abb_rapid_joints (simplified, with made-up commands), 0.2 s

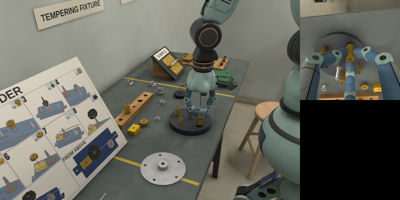R joints -23 7 142 -8 24 -26, 254 113 921, 0 0 -100, 57 82 0, 13, tips 0 -15 146, 13 7 146, -11 7 146. Torso joints 276. Base. Camera 78 790 1357, 40 -77 -49, -90 -44 -4
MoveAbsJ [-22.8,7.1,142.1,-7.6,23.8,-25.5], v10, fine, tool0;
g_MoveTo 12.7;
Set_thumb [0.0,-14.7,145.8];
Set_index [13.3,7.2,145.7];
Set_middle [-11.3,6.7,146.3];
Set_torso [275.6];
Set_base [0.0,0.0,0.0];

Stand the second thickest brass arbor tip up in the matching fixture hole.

MoveAbsJ [-22.5,7.5,142.1,-7.5,23.5,-25.8], v20, fine, tool0;
g_MoveTo 0.5;
Set_thumb [0.0,-5.6,141.4];
Set_index [1.4,0.9,139.4];
Set_middle [1.4,-0.7,139.0];
